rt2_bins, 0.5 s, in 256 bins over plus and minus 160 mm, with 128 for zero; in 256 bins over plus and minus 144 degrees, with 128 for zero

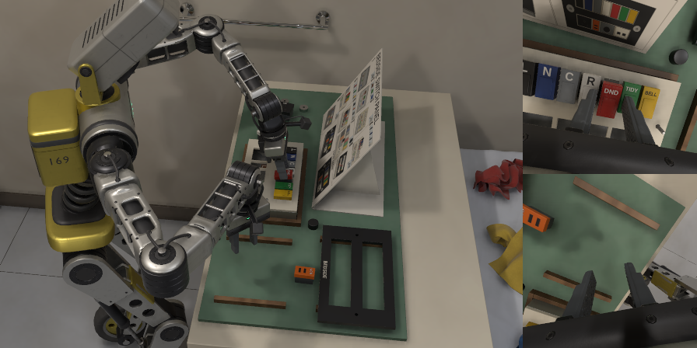R 320 -300 131, 0 0 -100, -94 -34 0, 40. L 486 -39 100, 21 -9 -97, -34 -94 1, 35. Base. Camera 99 -1337 1311, 18 72 -67, 97 -24 1

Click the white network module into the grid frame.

0 128 128 128 128 128 128 163 128 128 128 128 128 128 255 128 128 128
